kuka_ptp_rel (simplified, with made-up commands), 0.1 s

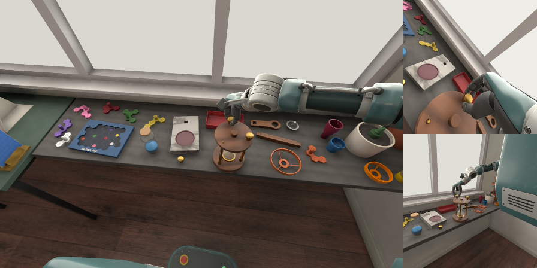R joints 100 38 -112 108 61 -48 59, 554 -21 201, -1 1 -100, 89 45 0, 19, tips 16 30 124, 24 63 126, 6 64 125, -10 40 60, -21 40 54. Torso joints 710. Base. Camera 127 10 663, 59 11 -80, 18 -98 0

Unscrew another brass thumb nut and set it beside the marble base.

PTP_REL {A1 0.12, A2 0.38, A3 -0.32, A4 -1.81, A5 7.47, A6 3.31, A7 -12.78}
GRIP(4.1)
SET_ring({ring_x 0.0, ring_y 0.4, ring_z -0.9})
SET_little({little_x -0.3, little_y 0.8, little_z -1.3})
